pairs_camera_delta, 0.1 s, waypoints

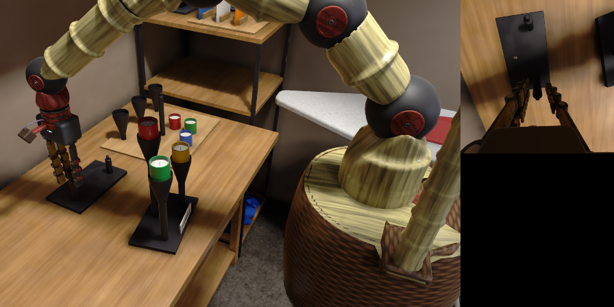R -410 60 980, -5 82 57, 87 32 -38, 36. Base. Camera 728, 5 -82 -57

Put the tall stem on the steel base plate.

position x=+1 y=-24 z=-17 rotation rx=+0.3 ry=-0.2 rz=-0.3 | base forward=+1 left=+0 turn_left=+0.0
